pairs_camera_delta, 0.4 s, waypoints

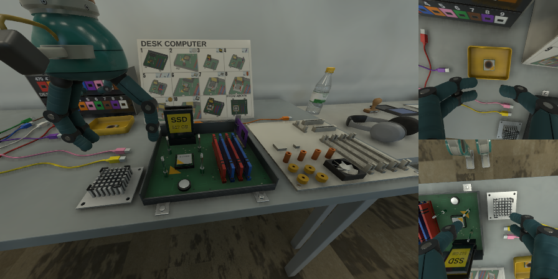R -149 -6 228, 0 84 55, -99 8 -11, 84, tips 0 -55 146, 12 46 147, -12 46 147. L -336 -131 402, -3 79 61, 98 -10 17, 33, tips 0 26 130, 12 -24 131, -12 -25 131. Base. Head -8 33. Camera 234, 0 -84 -54

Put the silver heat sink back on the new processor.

R: position x=-43 y=+45 z=+20 rotation rx=+0.2 ry=-0.2 rz=+0.2 grip=-10 thumb thumb_x=+0 thumb_y=+3 thumb_z=-1 index index_x=+0 index_y=-4 index_z=+0 middle middle_x=+0 middle_y=-4 middle_z=+0 | L: position x=+0 y=+0 z=+0 rotation rx=-0.1 ry=-0.1 rz=+0.0 grip=-1 thumb thumb_x=+0 thumb_y=+0 thumb_z=+0 index index_x=+0 index_y=+0 index_z=+0 middle middle_x=+0 middle_y=+0 middle_z=+0 | base forward=+0 left=+0 turn_left=+0.0
